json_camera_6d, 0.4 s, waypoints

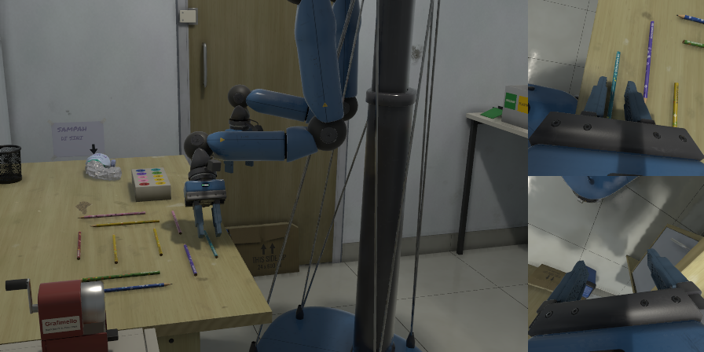R -79 -34 1996, -2 96 29, -60 22 -77, 94. L -128 130 1457, 15 91 -38, -97 6 -25, 30. Base. Camera 576, 1 -96 -28
{"right": {"position": [-0.079, -0.034, 1.996], "rotation": [0.801, 0.183, -0.569, -0.598, 0.220, -0.771], "gripper": 0.094}, "left": {"position": [-0.128, 0.130, 1.457], "rotation": [0.209, -0.402, -0.892, -0.966, 0.057, -0.252], "gripper": 0.030}, "base": [0.000, 0.000, 0.000]}

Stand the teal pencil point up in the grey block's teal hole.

{"right": {"position": [-0.079, -0.034, 1.996], "rotation": [0.801, 0.183, -0.569, -0.598, 0.220, -0.771], "gripper": 0.094}, "left": {"position": [-0.127, 0.150, 1.462], "rotation": [0.209, -0.401, -0.892, -0.966, 0.056, -0.251], "gripper": 0.030}, "base": [0.000, 0.000, 0.000]}
